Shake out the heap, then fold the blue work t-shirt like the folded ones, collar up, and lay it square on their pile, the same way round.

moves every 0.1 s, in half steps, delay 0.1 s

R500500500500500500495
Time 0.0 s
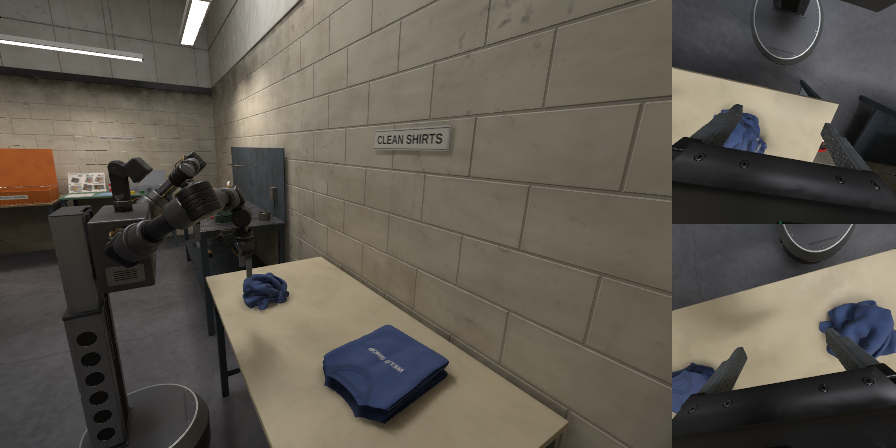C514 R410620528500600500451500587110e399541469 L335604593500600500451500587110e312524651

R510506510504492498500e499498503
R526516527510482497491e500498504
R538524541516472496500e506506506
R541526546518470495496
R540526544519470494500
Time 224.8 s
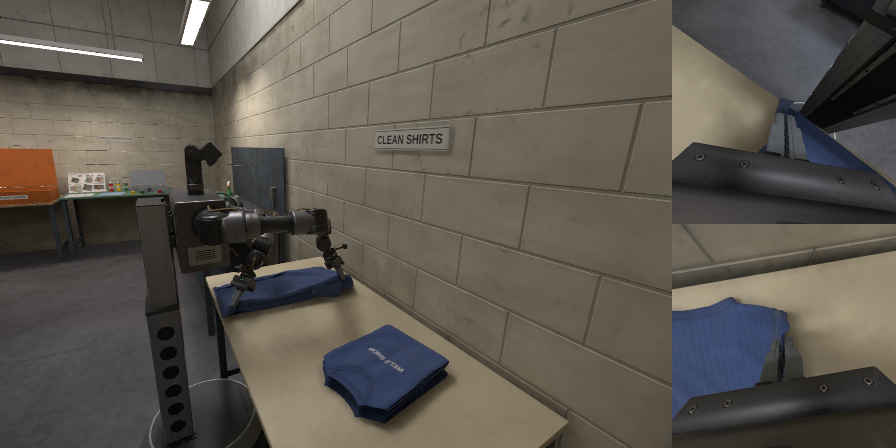C514 R507658608547588507549481415005e477572548 L386668548466573441417507556003e411597648

R482486530486500492500 L486490521491500496500
R486514524484500491500 L489504517490500494500
R489538517484500491500 L492516511490500494500
R492548514486500492500 L497522506490500494500
R492550514489500492500 L497524506490500494500
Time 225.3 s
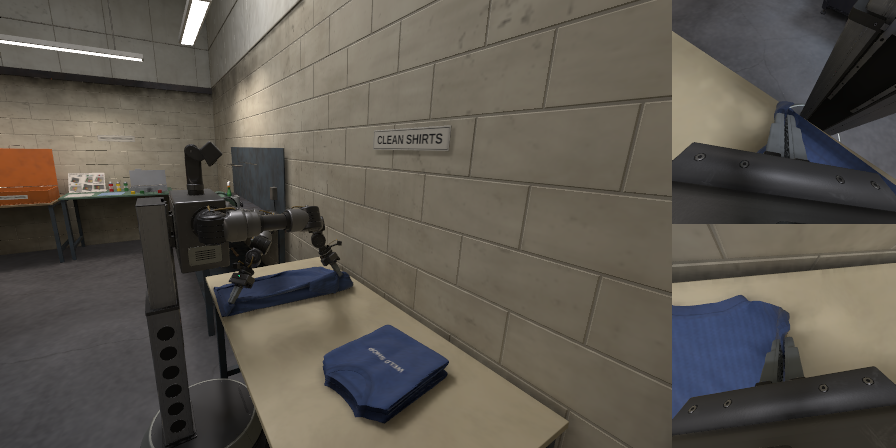C514 R504662614553585497547468418005e468576563 L384668552469570435418515555003e407601656

R489550517490500494500 L496524509491500496500
R486546524490500494500 L492526514491500496500
R483544527490500494500 L491526516490500494500
R483544527490500494500 L489526517490500494500
R483540527493500495500 L489526517493500495500
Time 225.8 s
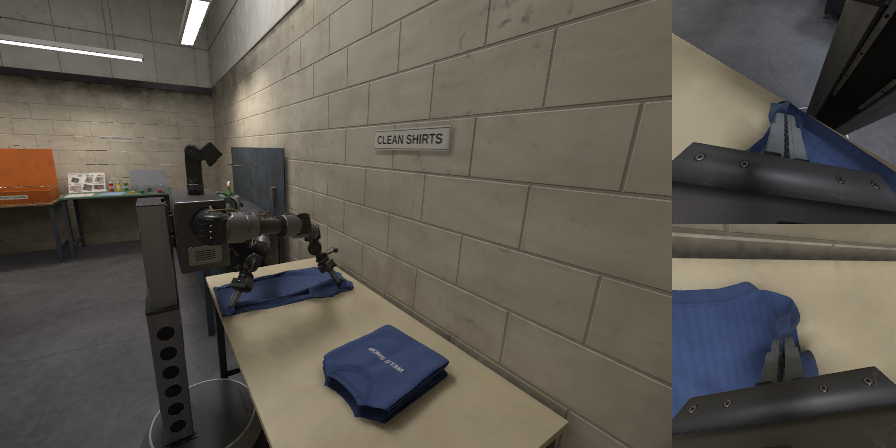C514 R501673620556582489545458421005e456587575 L382675555472565430419523553003e400609663

R489526517 L491518512e486510517
hold
L500500500
hold
hold
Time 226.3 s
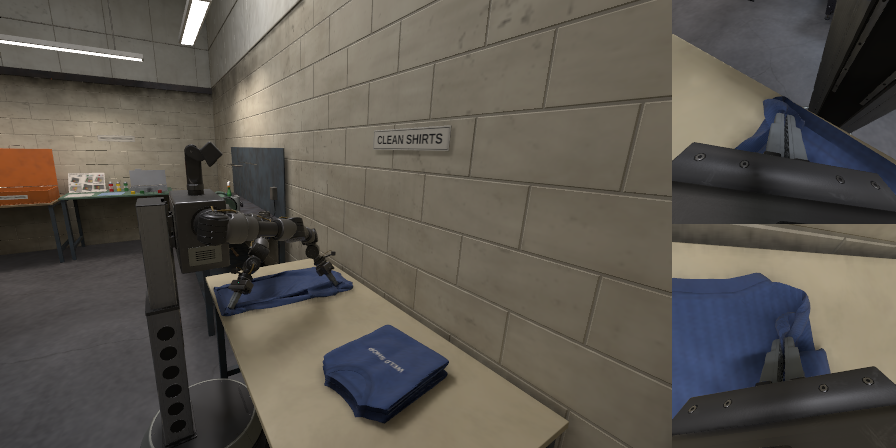C514 R500677622557581488545457422005e451591579 L381677556473565429419524553003e398610665

hold
R497496504500500500517 L497498504500500500519
R497494506 L497496506
R497494506 L497496506
R496496505500500500512 L497496504499500498524
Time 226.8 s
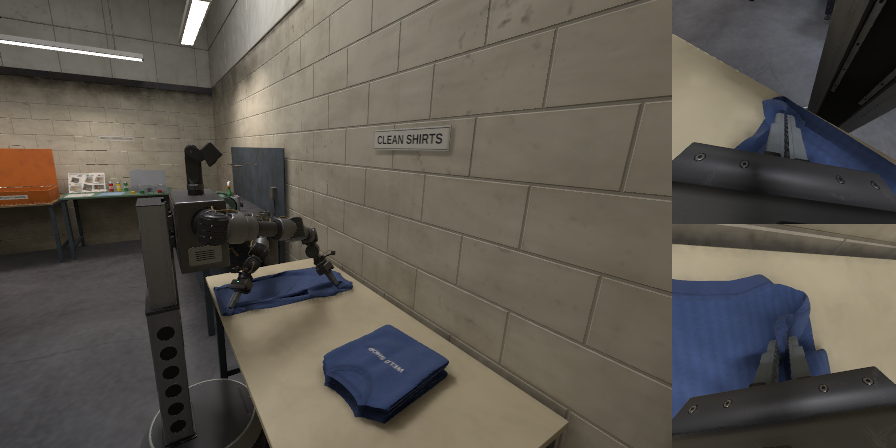C514 R499676623557581488545457422022e450590579 L381676557473565429419524553018e398609666

R492494511 L497494506
R487488518500500500504 L496490514498500501504
R488480516 L495484523
R490472508502500504506 L496478530500500500503
R491466491510502510500 L497472531
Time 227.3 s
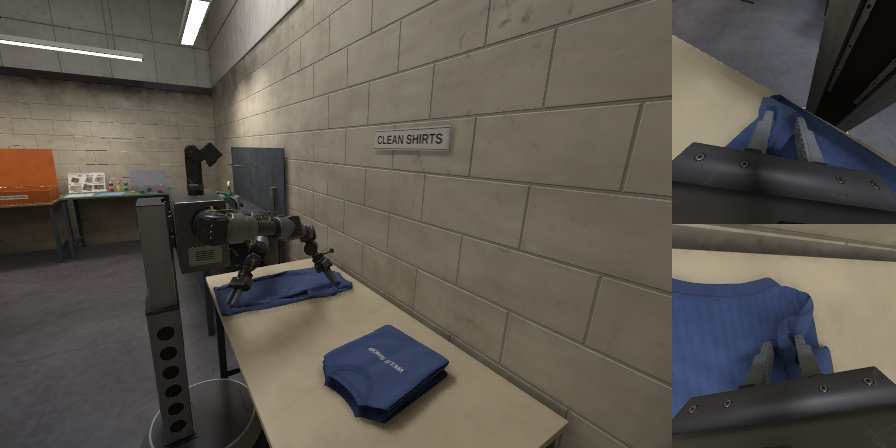C514 R497672626557581488545457422037e448588581 L380673562473564428419525553034e396607670

R488460479518504520505e582438437 L501466531
R488450466521506522500e591428420 L502460533
R486442458521504522504 L504452537500500500505
R481438453519504522500 L502450538
R482438451515504519504 L505450538
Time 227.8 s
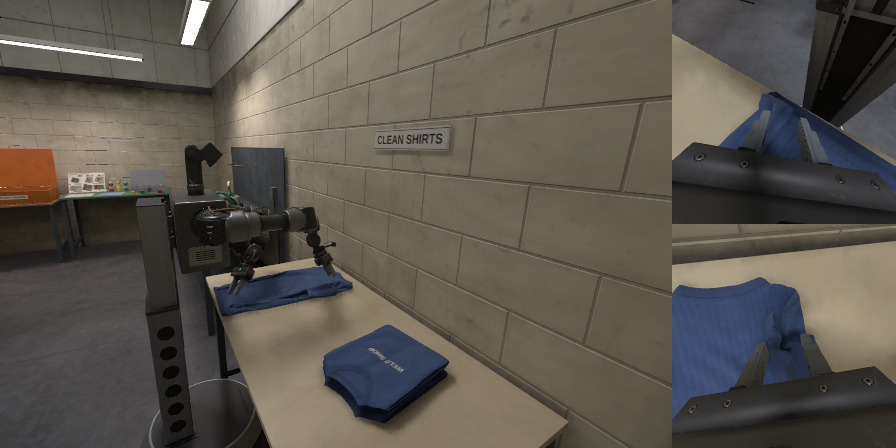C514 R494660618543590501548478415046e468573563 L381663570474564428419525553039e394597679

R484440450514504517500e546422422 L504452537
R486446450513502516500e537424427 L505454534
R490462465508502511500 L503470521
L500488509
hold
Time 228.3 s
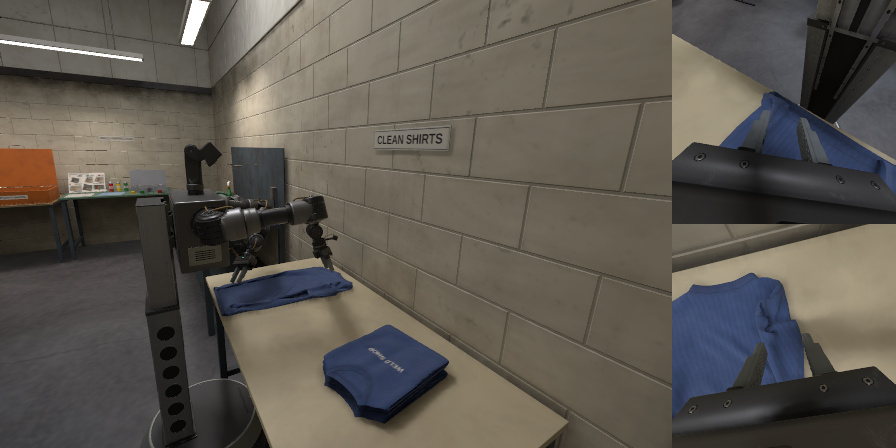C514 R491649609534594508547490412050e476561548 L381654577473565428419525553039e391588685

hold
hold
hold
hold
R499500498 L501500497
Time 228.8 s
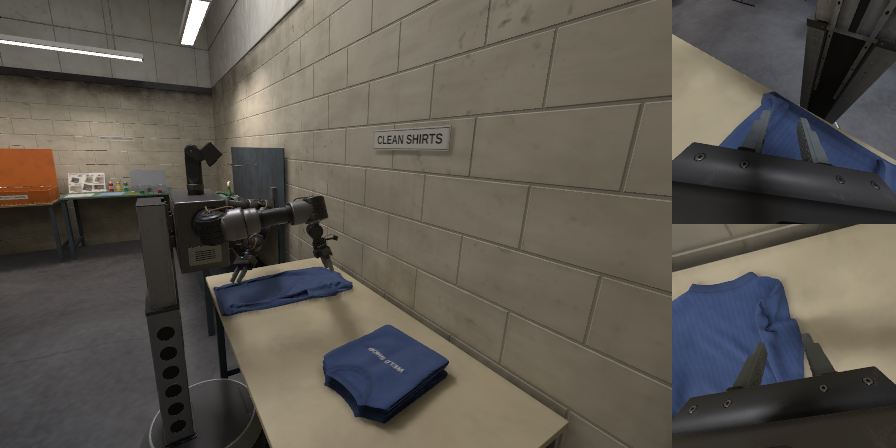C514 R491650609534594508547490412050e476561549 L381654577473564428419525553039e391588685

hold
R499500498
hold
hold
hold
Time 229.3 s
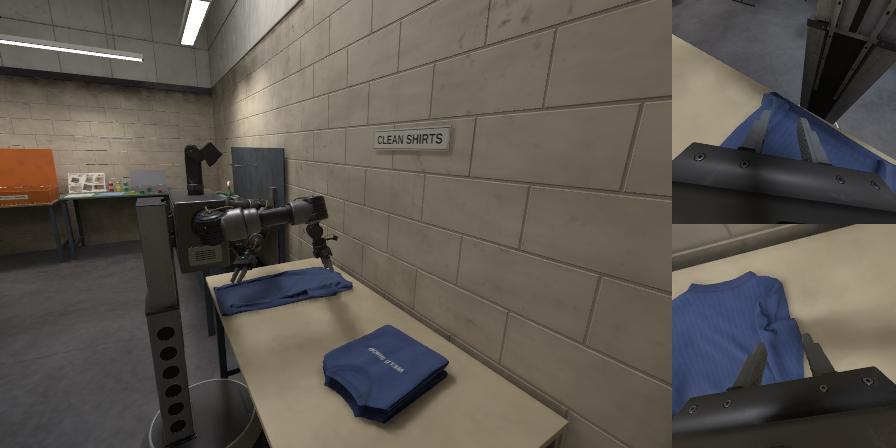C514 R491650608534594508547490412050e476561548 L382654576473564428419525553039e391588685

R499502498501500502500 L505490513510490506500
R499506498 L508482527521480509503
R498508496499500503500 L513476536528476510500
R498508496499500503500 L514476538528476510500
R496506497499500503500 L517476539528474510500e511422496
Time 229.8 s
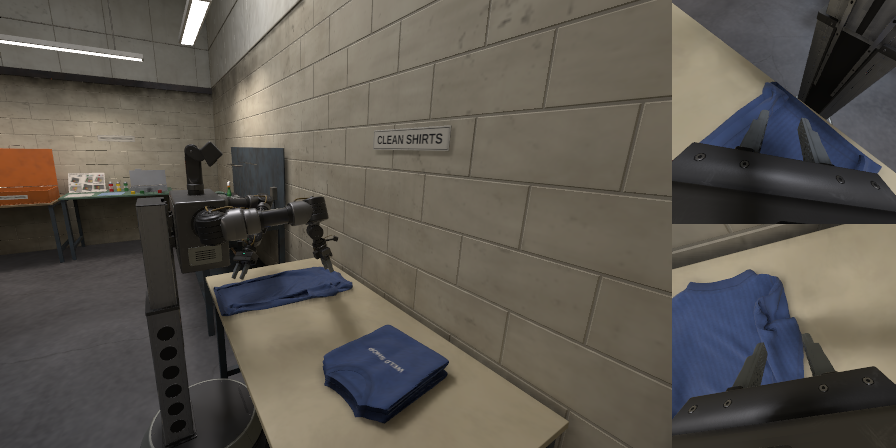C514 R490651608532594508548491412050e476562548 L384650583479574436411512543042e392578686

R496508497499500503500 L515478540529474511500
R496506497499500503500 L518480540529474511500
R498508496 L519482542529474511500
R499506498501500502500 L521482543528474510500
R498508496502500504497 L520484544528474510500
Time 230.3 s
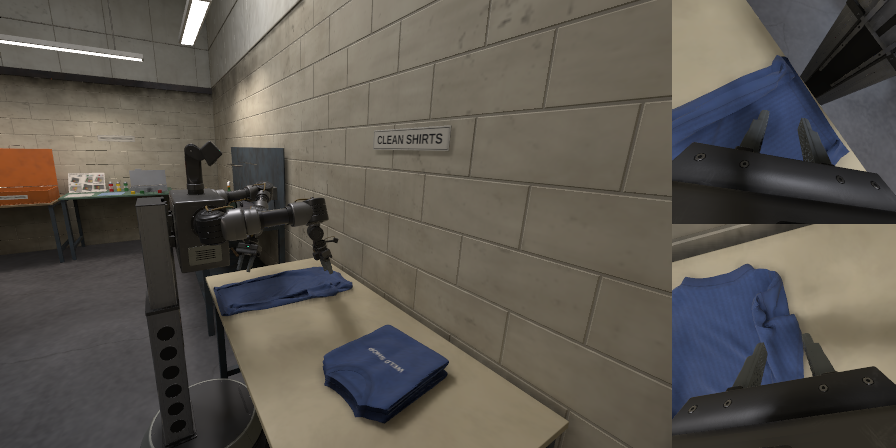C514 R490653607530595507548492412050e476563548 L388646593484586451403495523042e394560683

R496506497 L521486543528474510500
R498506496499500503500 L522488545529474511503
R496506497 L523490547529476511500
R496508497499500503500 L523492547528476510500
R496508497 L523494547528474510500e504452475
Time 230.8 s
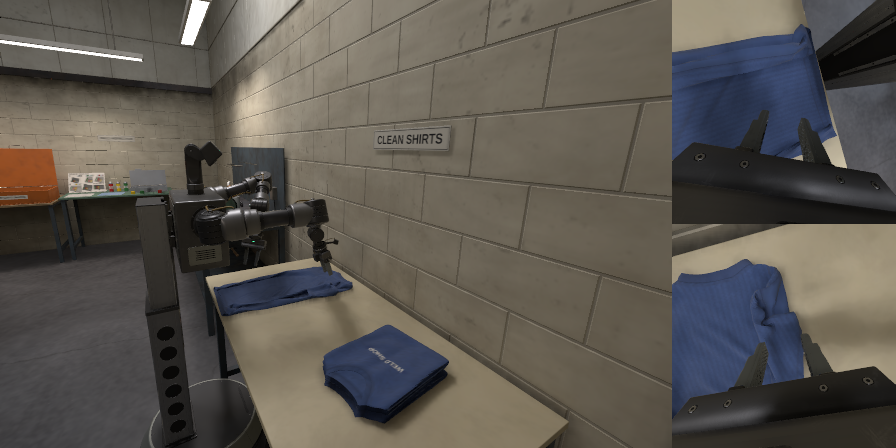C514 R489654607528596507548493413047e477564547 L394643604485594469401484499042e395547679

R498506496500500504500 L524498548527472508500e503458476
R498506496 L528500546521470505500
R496506497 L529500544515466499500
R496508500 L531502544511462494500
R496506500499500503500 L532502546509462491500
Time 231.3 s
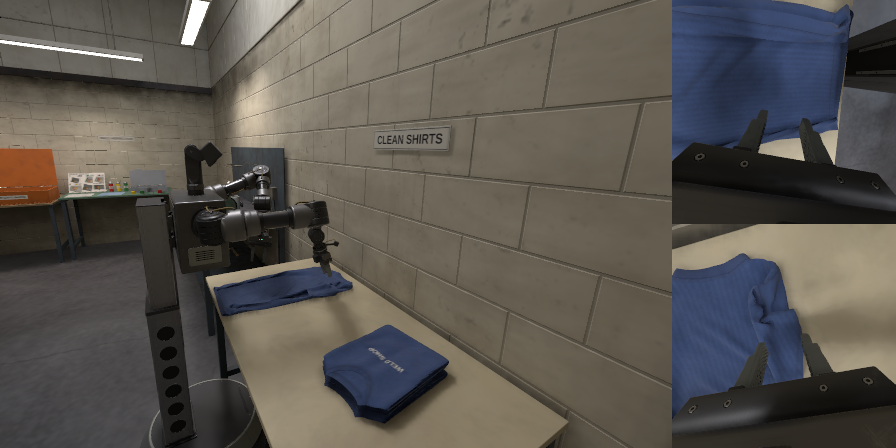C514 R488656606526596508548494413047e477566546 L401643615489598481406484470045e393541678

R497506499 L536502549509462491500
R498506496 L538502548509462491500
R498506496501500502500 L539502550510462492500
R498506496 L539502550510464492500e485492510
R499506498500498504500 L540502551510464492500e487492509
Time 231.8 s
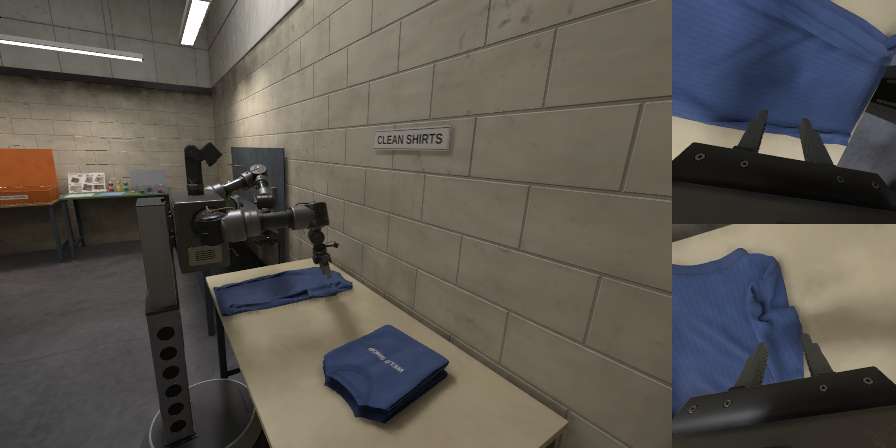C514 R488658606524597508548495412047e478567545 L410643627501599487420493441045e388540683

R498506496499498503497 L541504550509462491500e489496508
R498506496499500503500 L542504552509462491500
R496506497 L542504552510462492503
R496506497501500502500 L542502552510462492500
R496506497501500502500 L541504550510462492500
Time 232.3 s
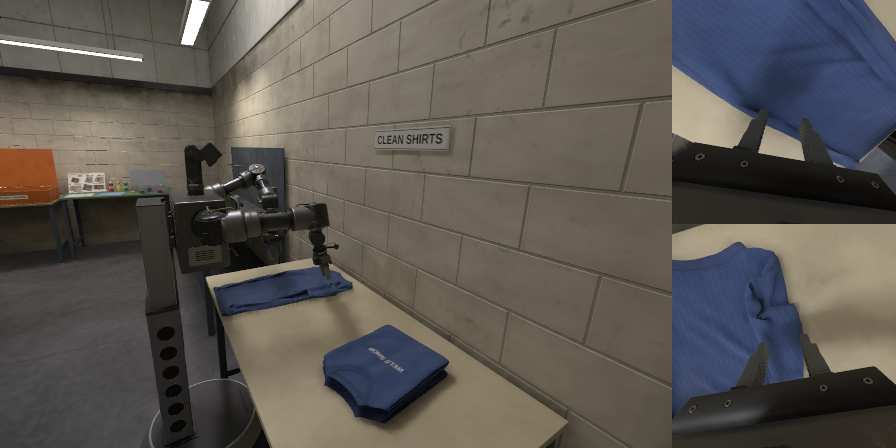C514 R487659605522597507549496413044e478568545 L420644639511599496442503418048e385540685

R498506496499500503500 L542504548509462491500
R499506498499500503500 L541504546510462492500
R499508498499500503500 L539504547510462492500
R496508497 L539504547509462491500e510502492
R495508496499500503500 L545506548502464487500e498508505
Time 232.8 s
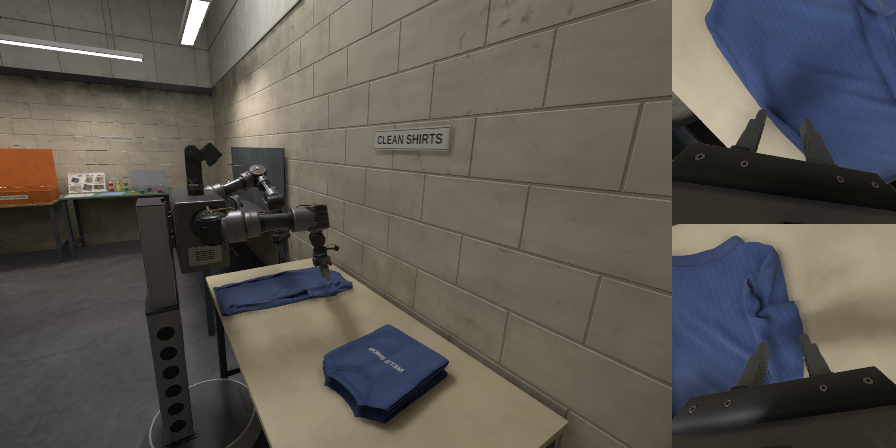C514 R487661605520598507549496413044e478569545 L430645651517598508472512405048e387541684

R495508496500500504500 L548508551499464485500
R496508497 L552510554496464484500
R497508499500500504497 L553512555495464482500
R496508497 L553516551495464482500
R495510496 L551518552497464481503
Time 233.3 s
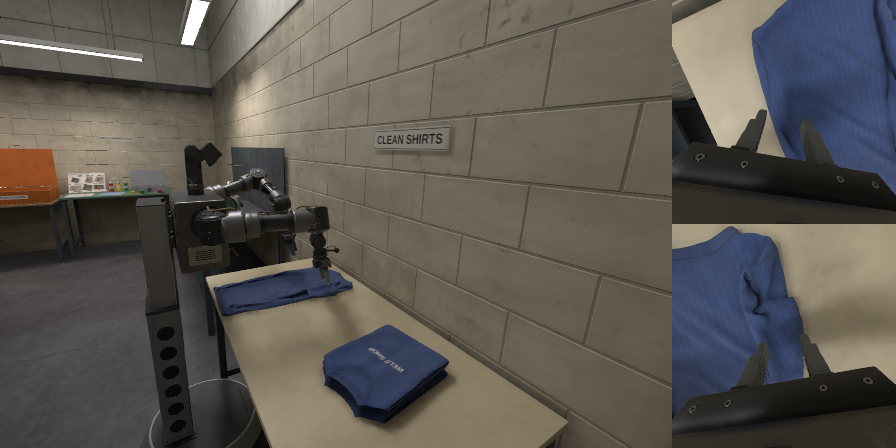C514 R486663604517598507549498413041e479571544 L443648664526596511504511401048e385547688

R495510496501500502500 L551518547498466483500
R495510496500500504500 L552520549498464483500
R496508497 L550522546496464484500e506534503
R498508496500500504500 L548524546495464482500e509530500
R498510496 L549524544495466482500e509534500
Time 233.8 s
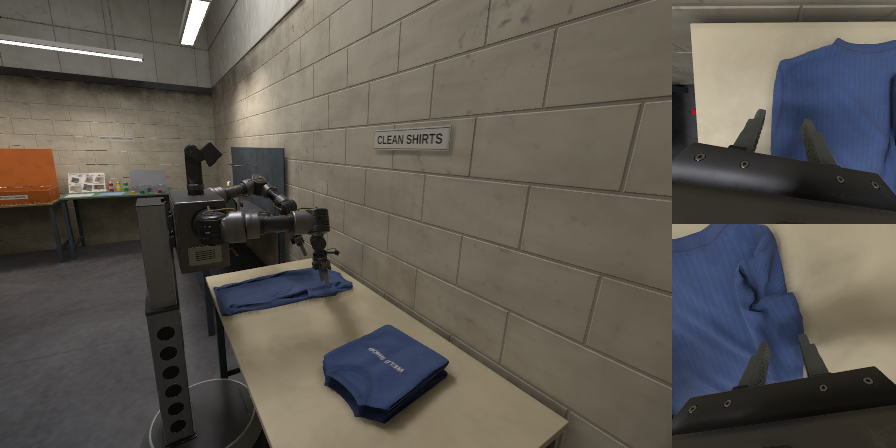C514 R485665603515599507549499413041e479572543 L455653676535592517535505406051e386555689

R498508496499500503500 L544524539498468483500e513534495
R498506496 L530514525499478489500e508528498
Le502508499
L501498502499498498500
L497500499
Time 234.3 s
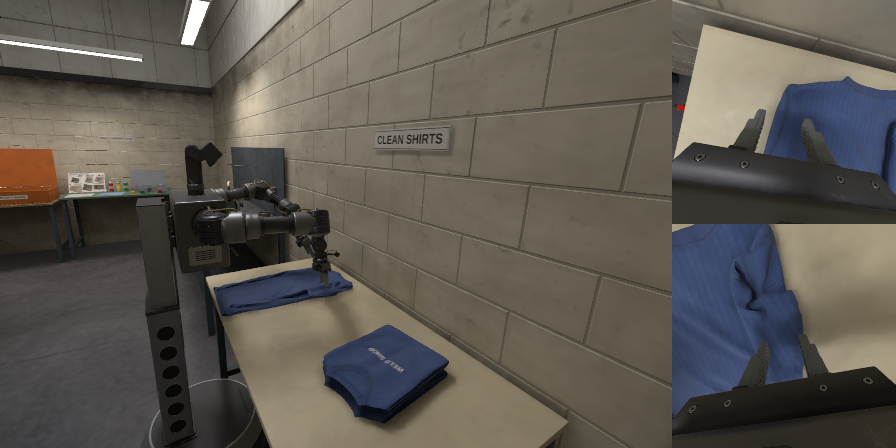C514 R485667603513599507549499413041e479573543 L461656681539590521549500413051e388560689

hold
R499514498501500502503
R501540493
R502554487500500500500
R502546492
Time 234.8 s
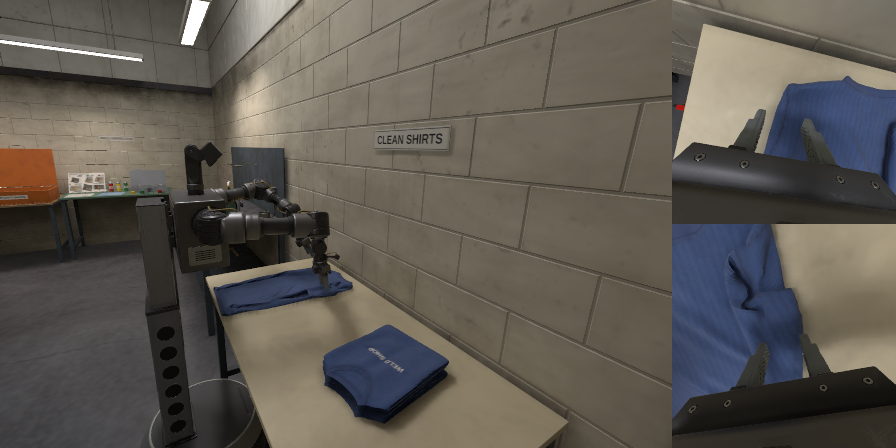C514 R485673601513599507549500413044e479577542 L461657681539590521549500413051e388560689

R501532497
R498524501
R497518499
hold
R501502502500500500490
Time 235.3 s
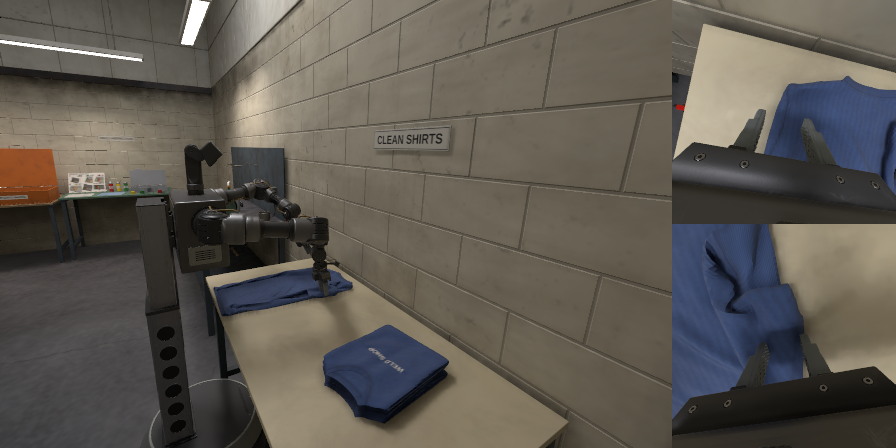C514 R485679601513599507549500413044e479581542 L461657681539590521549500413051e388560689

hold
R498498505500500500490
R496498505
R497498506500500500490
R497500504500500500490
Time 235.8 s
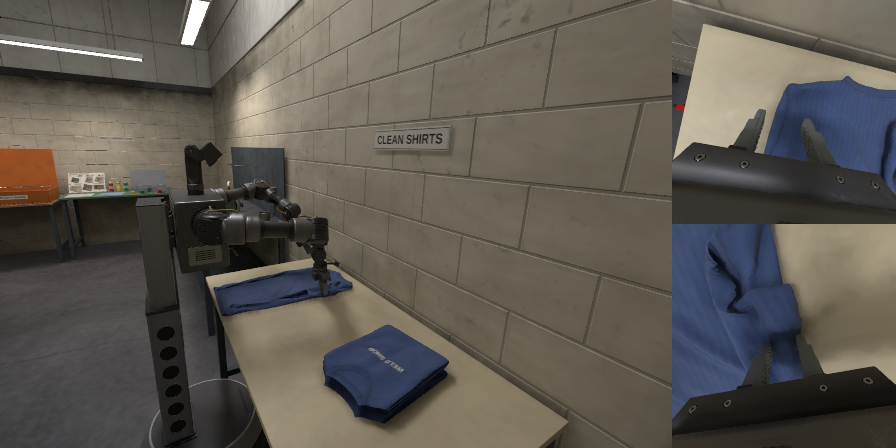C514 R484678602513599507549500413024e478581543 L461657681539590521549500413051e388560689

R497500504500500500490
R496500505500500500490
R496500505500500500493
R499500503500500500493
R500500500500500500493
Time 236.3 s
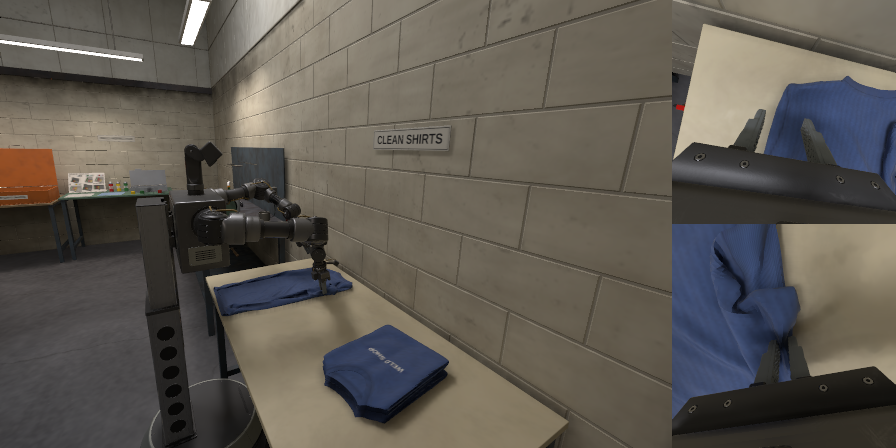C514 R484679603513599507549500413013e478582544 L461657681539590521549500413051e388560689

hold
hold
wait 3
R497480504
R493460508
R487450518
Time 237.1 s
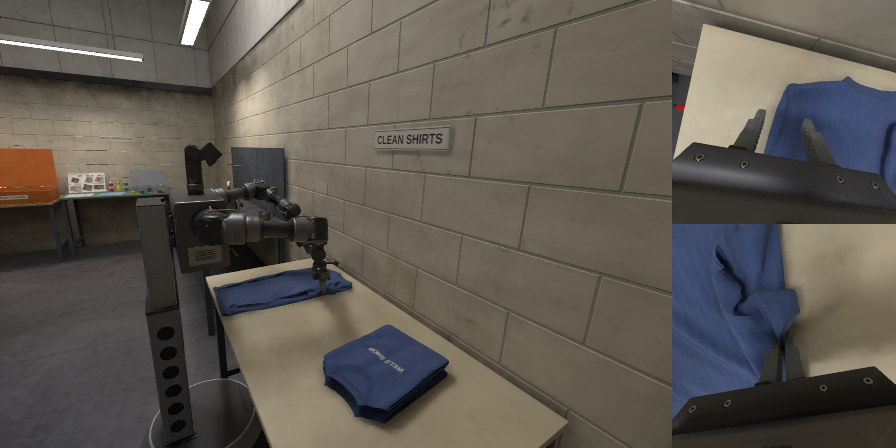C514 R483676603513599507549500413006e478579544 L461657681539590521549500413051e388560689

R481454524
R478458530
R478464530
R485478522
R492490511
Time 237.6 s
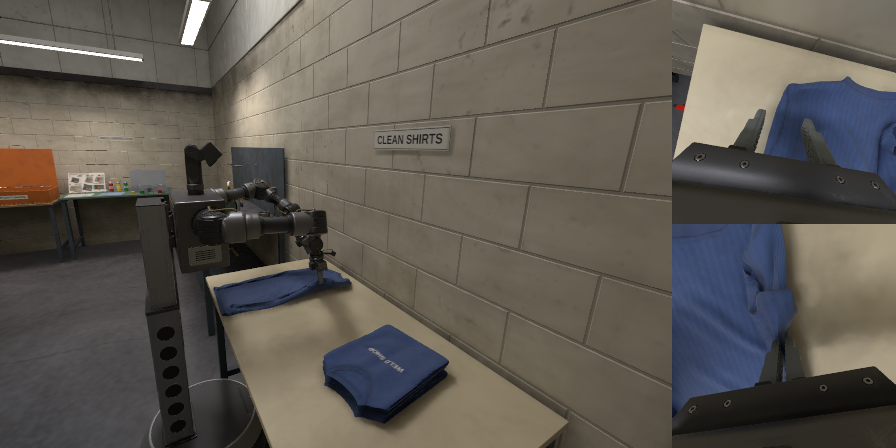C514 R479666610513599507549500413006e476574550 L461657681539590521549500413051e388560689

hold
hold
hold
hold
hold
hold
